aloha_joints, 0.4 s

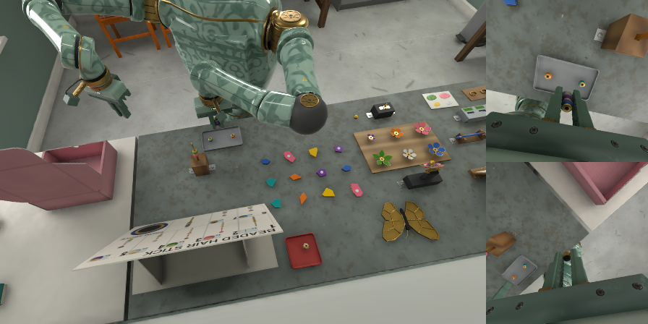R joints 128 35 -105 106 -101 103 -147, 471 -141 208, -1 0 -100, 5 -100 0, 13. L joints 104 32 -93 136 -124 106 -75, 332 96 100, 0 0 -100, 58 -82 0, 17. Torso joints 254. Base. Camera 749 422 756, -42 -24 -87, -42 91 -5
[1.812, 0.560, -1.628, 2.369, -2.156, 1.843, -1.302, 0.15, 2.239, 0.609, -1.829, 1.854, -1.754, 1.800, -2.571, 0.12, 0.254, 0.000, 0.000, 0.000]

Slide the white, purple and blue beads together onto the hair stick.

[1.996, 0.560, -1.522, 2.195, -1.950, 1.948, -1.517, 0.08, 2.239, 0.609, -1.829, 1.854, -1.754, 1.800, -2.571, 0.07, 0.254, 0.000, 0.000, 0.000]
